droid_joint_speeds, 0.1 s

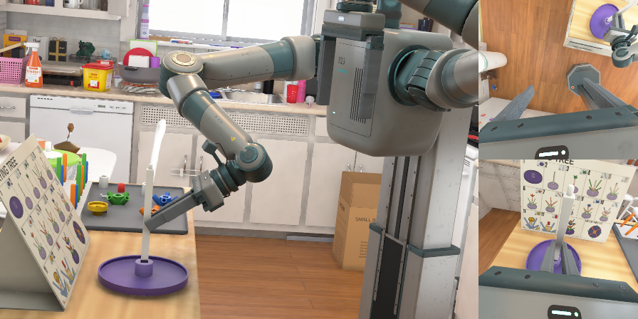R joints 84 -1 -117 103 35 -103 133, 628 31 1020, 78 -26 -57, -32 -95 0, 15. L joints 121 70 -86 125 119 -111 60, 403 381 1343, 0 0 -100, 0 -100 0, 128. Torso joints 863. Camera 1136 1488 1519, -43 -88 -22, -90 42 9

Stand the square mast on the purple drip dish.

[-0.09, -0.02, -0.05, -0.07, -0.08, 0.03, 0.02, 1.00, 0.00, 0.00, 0.00, 0.00, 0.00, 0.00, 0.00, 0.00, 0.000]
